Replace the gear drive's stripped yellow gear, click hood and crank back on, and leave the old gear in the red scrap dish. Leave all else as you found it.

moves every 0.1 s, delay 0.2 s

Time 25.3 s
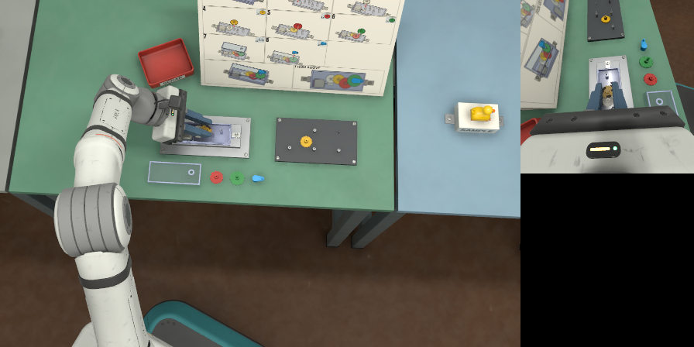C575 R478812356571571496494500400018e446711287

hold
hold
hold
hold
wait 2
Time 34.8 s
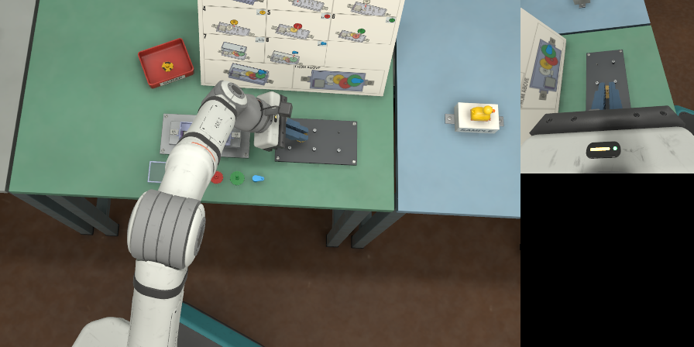C575 R531808351571570496494500400006e471707283

R450495504
R450497504
R450500504500500501500
R451502504
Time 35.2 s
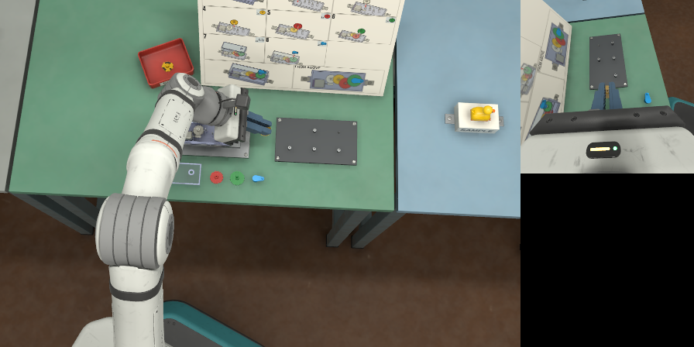C575 R508803353571570496494500400006e460705282

R453505504
R458508503
R471511502
R485511501
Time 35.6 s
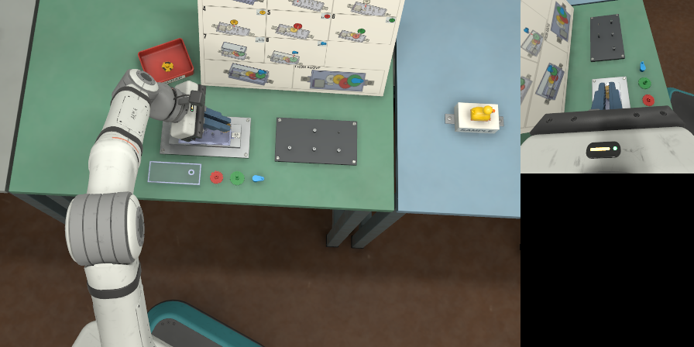C575 R487804355571571496495500400006e450706283

R495507501
hold
R500500500
hold
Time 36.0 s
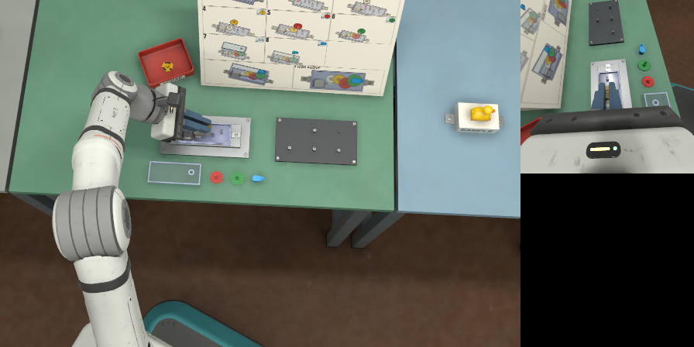C575 R478808356571571496494500400006e446709286

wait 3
R500501499
R500503499
R500504500
R500505501
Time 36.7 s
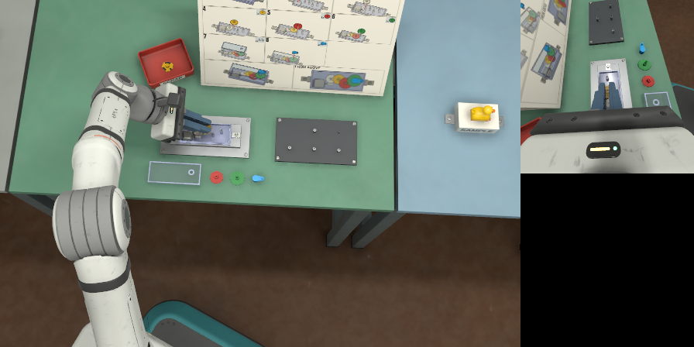C575 R478809356571571496494500400006e446709286

R500505500
R500505500
R500505499
R500504500
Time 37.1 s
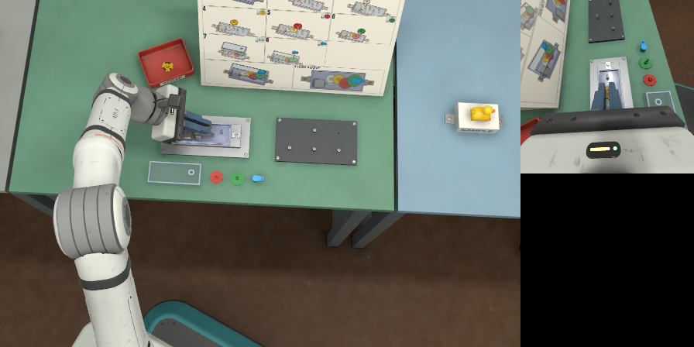C575 R478811356571571496494500400006e446710287

hold
hold
R500500500500500500511
hold
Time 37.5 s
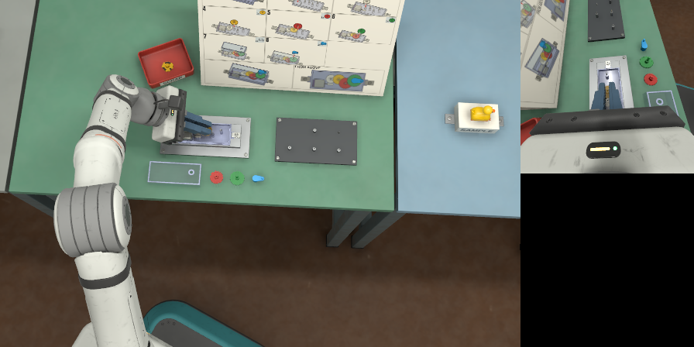C575 R478812356571570496495500400006e445711287

hold
hold
hold
hold
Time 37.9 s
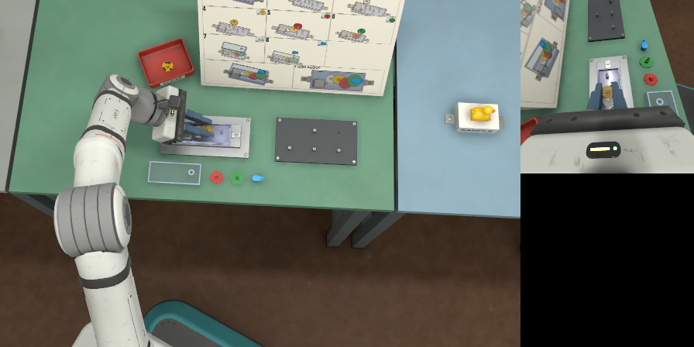C575 R478812356571570496495500400017e445711287

hold
R500491497500500500519
R502483492
R506484475
R510492459
R511503451
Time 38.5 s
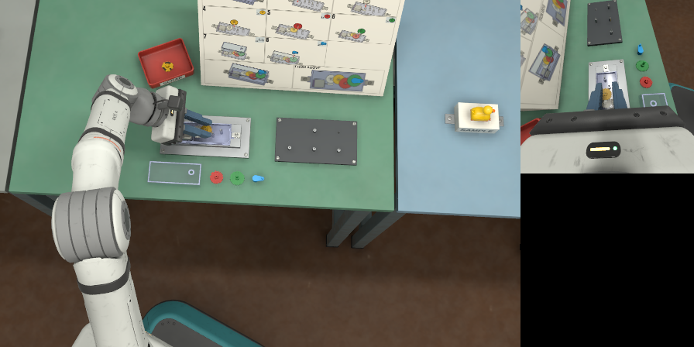C575 R479807353571571496495500400022e446708285

R511514452
R508520466
R504519483
R501512495
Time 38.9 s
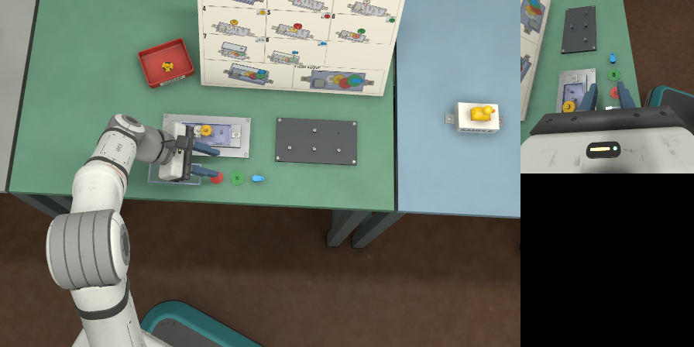C575 R483811333571571496495500400036e448699275

hold
hold
R500500500
hold
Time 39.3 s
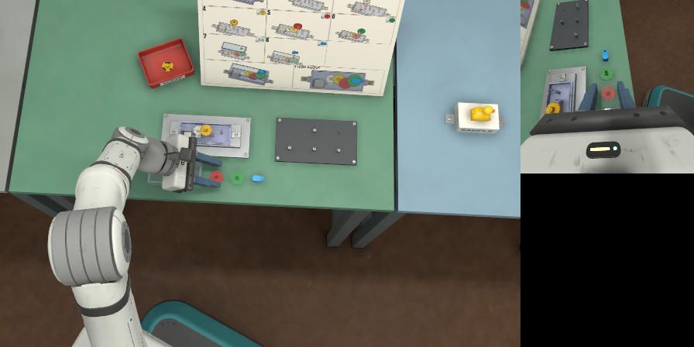C575 R484815331571571496495500400036e448700276

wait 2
R500504500500500500483
R501509500
R501509500
R500507500
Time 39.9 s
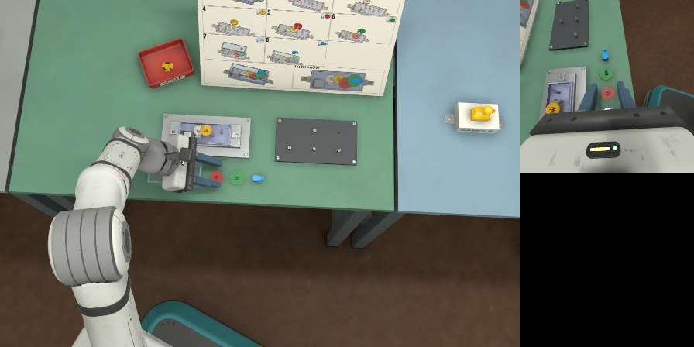C575 R484815331571571496495500400033e448700277

hold
hold
hold
R500500500500500500481
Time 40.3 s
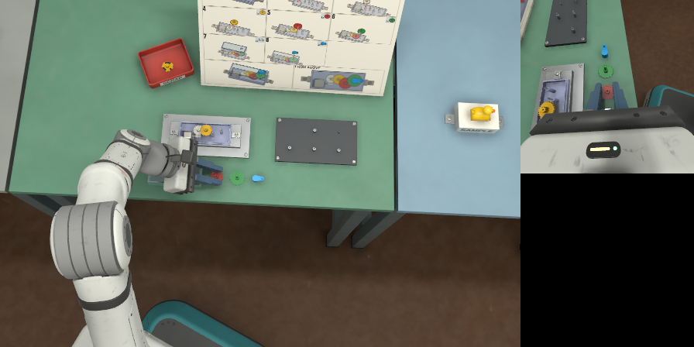C575 R484819331571570496495500400019e448702279

hold
hold
hold
hold
hold
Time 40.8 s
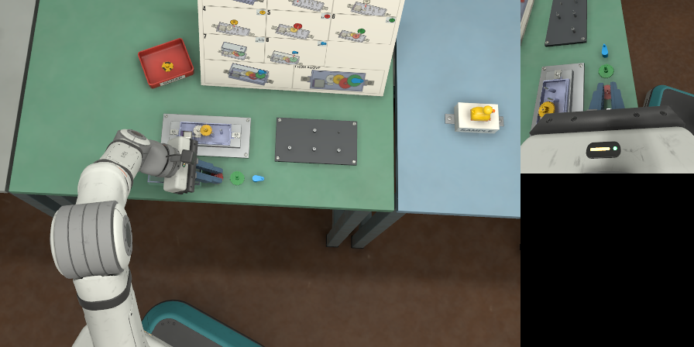C575 R484819331571570496495500400008e448702279

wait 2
R500492500
R500483500
R499473504
R499467511
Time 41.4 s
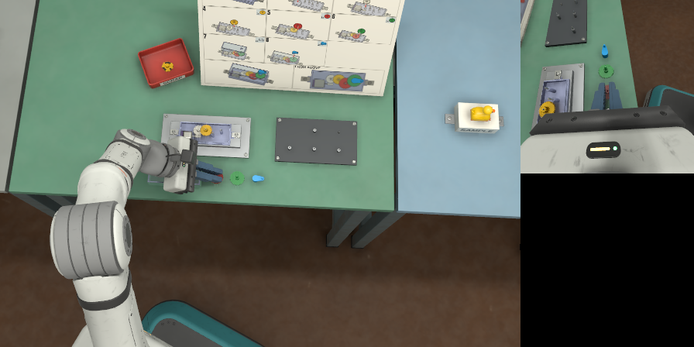C575 R484818331571570496495500400007e448701278

R498472524
R497481536
R497494542
R497503540
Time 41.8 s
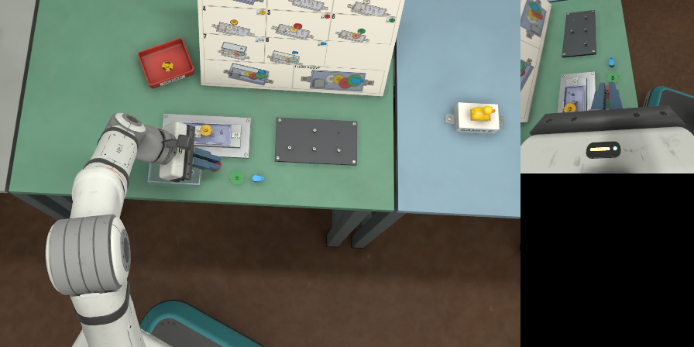C575 R484805336571571496495500400007e449697274

R498509527
R498511514
R499507505
hold
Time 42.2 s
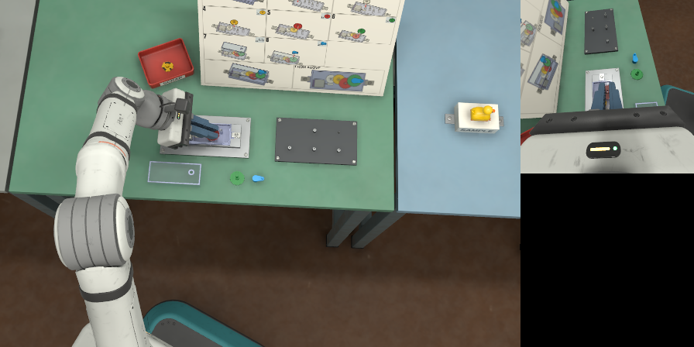C575 R483806352571570495494499400007e448705282

R500500500
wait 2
R500500500
R500501500
R500503500
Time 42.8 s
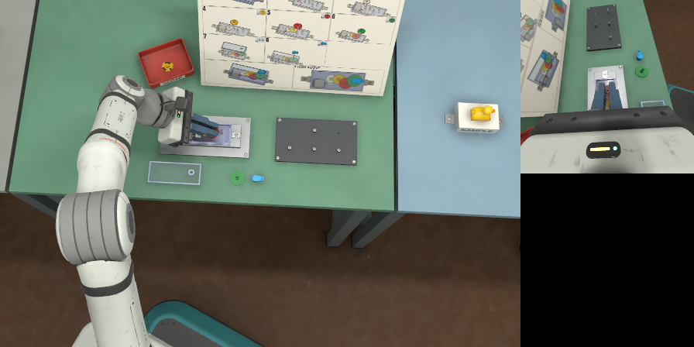C575 R482807353571570496495500400007e448707284

R500504500
R500505500
R500505500
R500505500
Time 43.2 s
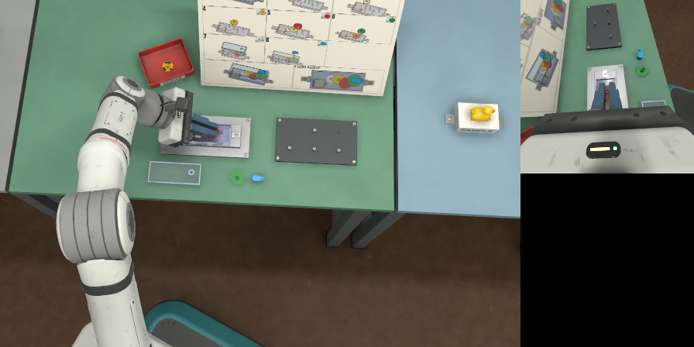C575 R482809354571570496495500400007e448708285

R500505500
R500503500
R500501500
hold
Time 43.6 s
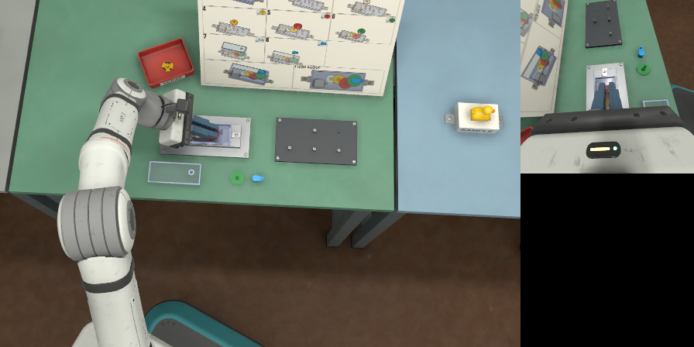C575 R482811354571570496495500400007e447709286

hold
R500500500500500500511
hold
hold
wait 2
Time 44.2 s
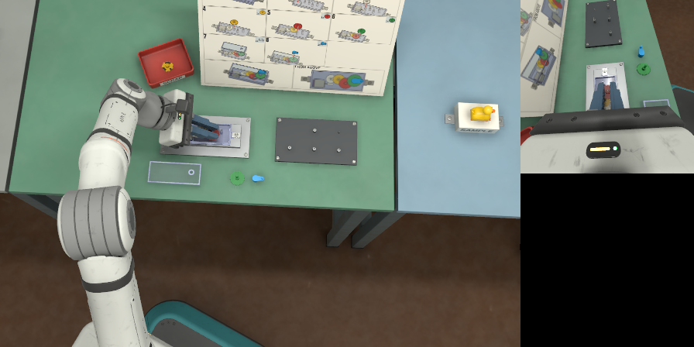C575 R482811354571570496495500400015e447709286

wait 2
R501491498500500500523
R504484493
R512485478
R521492465
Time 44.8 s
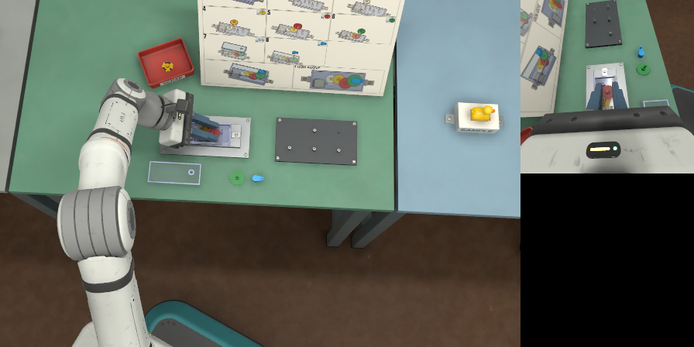C575 R482810353571570496495500400018e448708285

R525502457
R525511456
R518515468
R511515482
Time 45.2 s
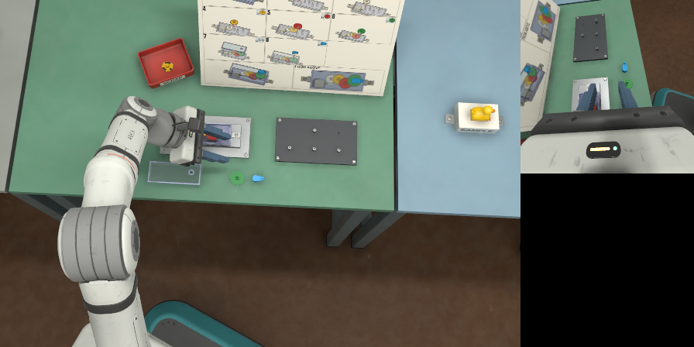C575 R489806342571570496495500400041e452699276

R504510492
hold
hold
R500500500
